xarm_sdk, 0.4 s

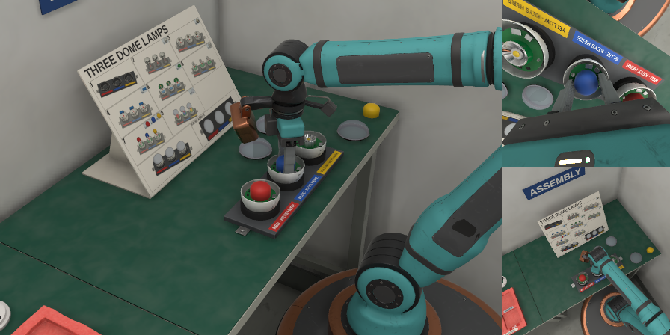R 295 109 861, -1 0 -100, -86 52 0, 45. Camera -503 890 1612, 63 -54 -57, -65 -76 0
arm.set_servo_cartesian([295.2, 108.6, 861.1, 179.8, -0.4, -121.2])
arm.set_gripper_position(347)

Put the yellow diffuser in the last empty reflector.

arm.set_servo_cartesian([295.8, 108.2, 879.7, 179.8, -0.4, -121.2])
